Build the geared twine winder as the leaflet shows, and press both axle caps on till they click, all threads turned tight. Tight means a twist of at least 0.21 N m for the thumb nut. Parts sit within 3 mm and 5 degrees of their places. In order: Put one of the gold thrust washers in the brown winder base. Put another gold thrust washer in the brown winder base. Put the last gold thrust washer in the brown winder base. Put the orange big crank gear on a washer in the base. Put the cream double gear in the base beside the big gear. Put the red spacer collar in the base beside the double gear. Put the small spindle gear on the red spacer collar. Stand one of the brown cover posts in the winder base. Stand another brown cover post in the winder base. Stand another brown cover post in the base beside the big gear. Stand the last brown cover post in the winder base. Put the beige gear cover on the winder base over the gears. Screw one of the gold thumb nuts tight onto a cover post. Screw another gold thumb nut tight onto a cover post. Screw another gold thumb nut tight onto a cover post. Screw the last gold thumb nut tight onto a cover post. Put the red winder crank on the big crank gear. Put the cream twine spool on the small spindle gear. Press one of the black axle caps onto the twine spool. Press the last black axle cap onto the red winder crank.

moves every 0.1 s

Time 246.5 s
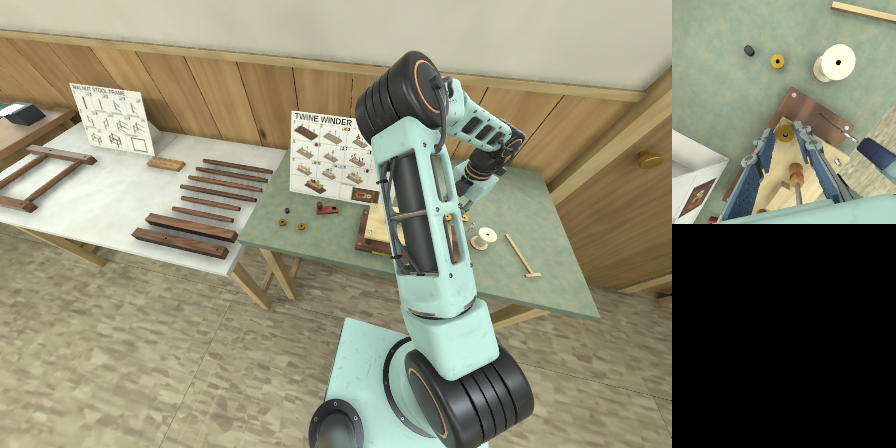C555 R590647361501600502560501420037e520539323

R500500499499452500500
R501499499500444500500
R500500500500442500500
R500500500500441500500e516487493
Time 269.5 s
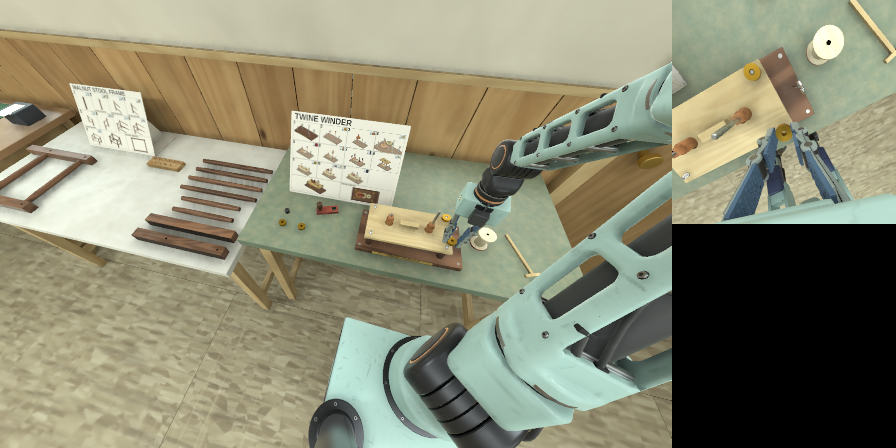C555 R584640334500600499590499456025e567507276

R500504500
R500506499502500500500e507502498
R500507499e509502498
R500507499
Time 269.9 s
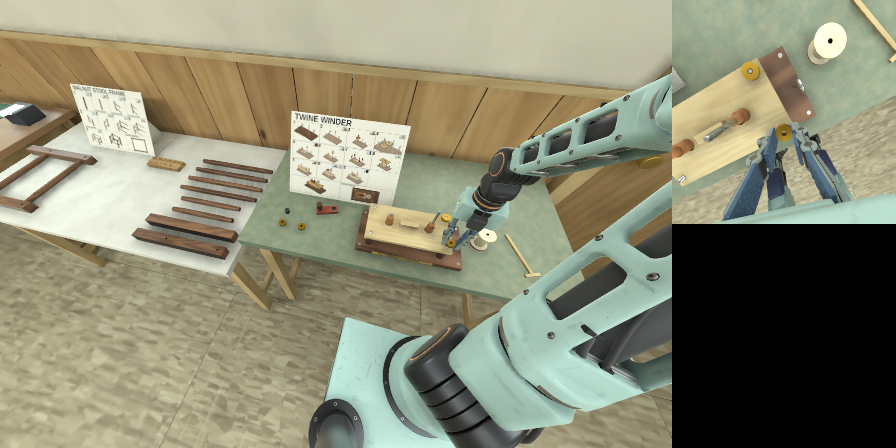C555 R584643334500600501590500456025e570508276

R500508501
R500508501
R500506500
R500503500e505502500
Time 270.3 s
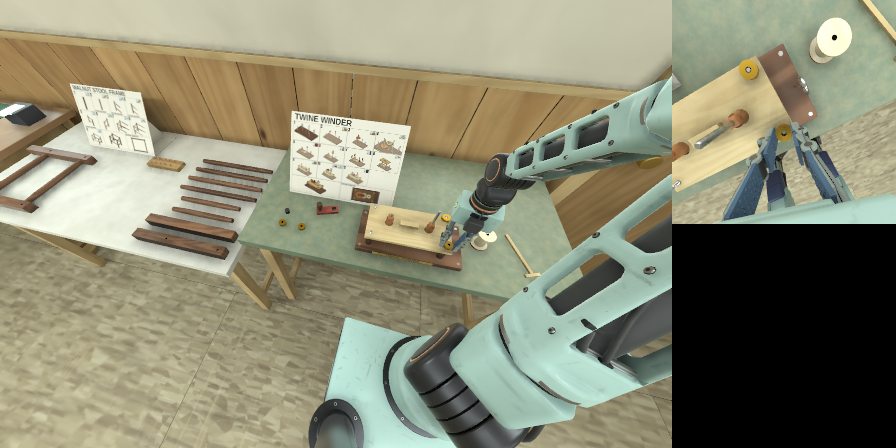C555 R584646334500600501590500456025e571509277

hold
hold
R501501500500524500500
R501501500500548500500
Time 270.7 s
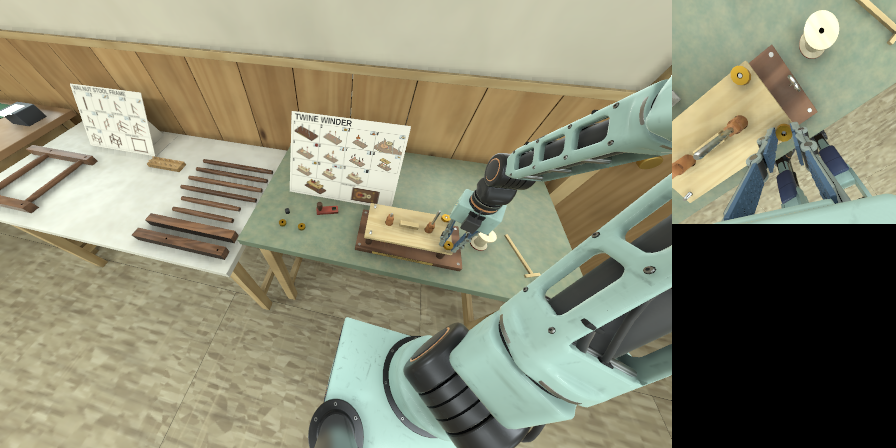C555 R584646334500600501577500436025e572509278

R501501500500557500500
R501501500500558499500
R501501500500558499500
R501501500500558499500
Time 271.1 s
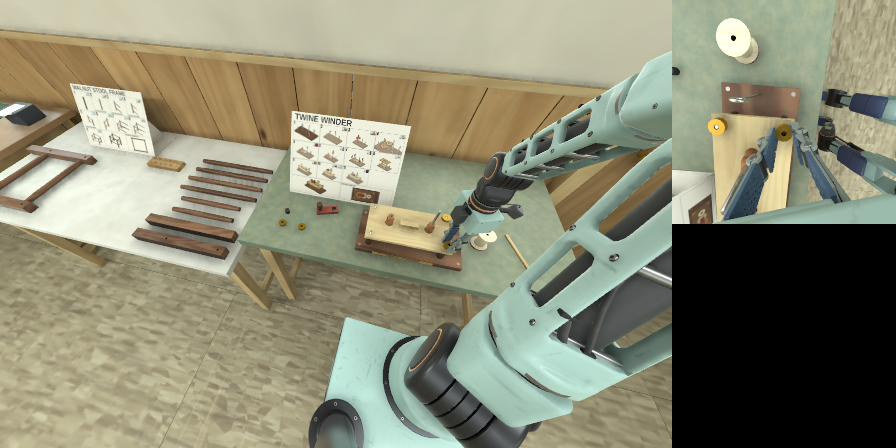C555 R584646334501600500500500400025e566508281

R501501500500558500500
R501501499500557500500
R501501499500558499500
R501501499500558499500
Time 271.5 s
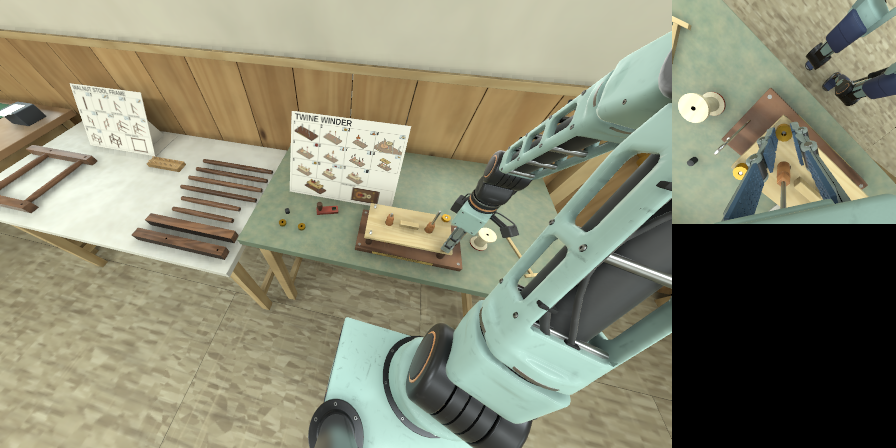C555 R584646334501600500424501435025e560508284

R501501499499558500500
R501501499499558500500
R500501499500558499500
R500501499500558499500
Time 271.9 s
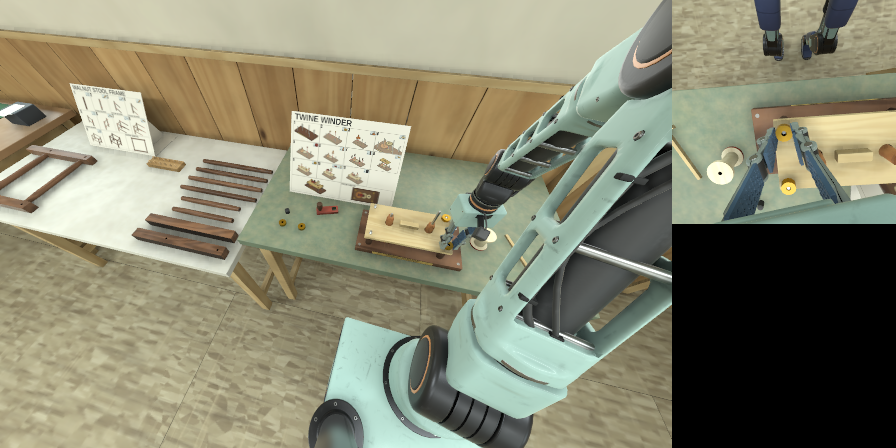C555 R583646334500600499401500516025e556508287

R500501499499559500500
R500501499499557500500
R500501499500556500500
R500501499500558500500
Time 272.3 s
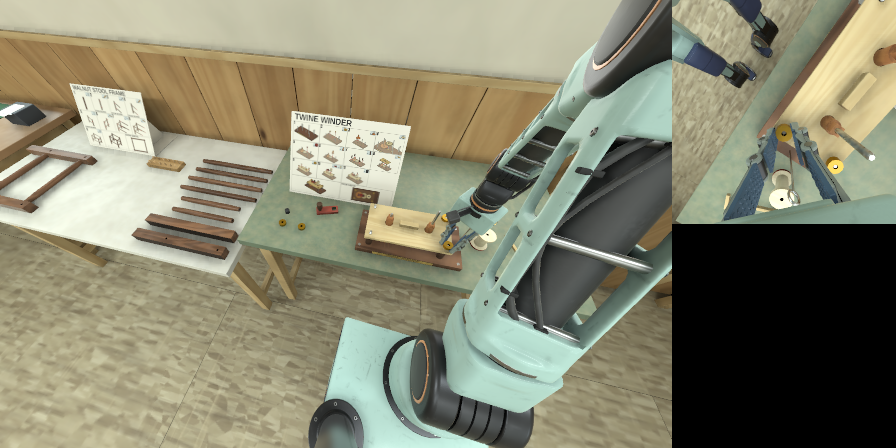C555 R584646334499600499449500586025e552508289

R500501499499557500500
R500501500499556500500
R500501500500558500500
R500501500500558500500
